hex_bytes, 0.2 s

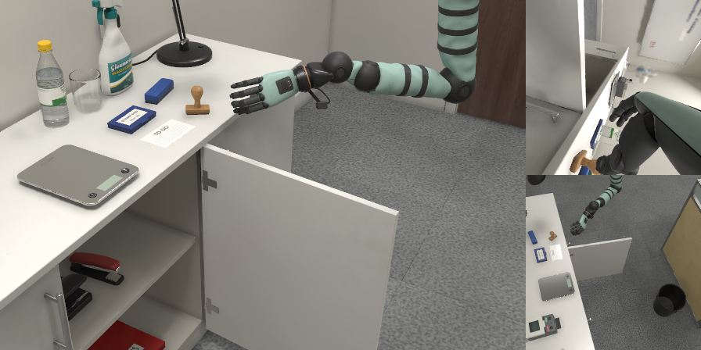R -24 769 1522, -77 43 47, -54 -5 -84, 59, tips 15 9 125, 24 84 126, 5 84 125, -14 84 121, -36 84 109. Base. Camera 1575, 1 54 84, 100 -2 0

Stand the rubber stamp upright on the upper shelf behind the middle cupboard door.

65486599B91D8EF854627800800800800800800800800800800800800800800800800800800
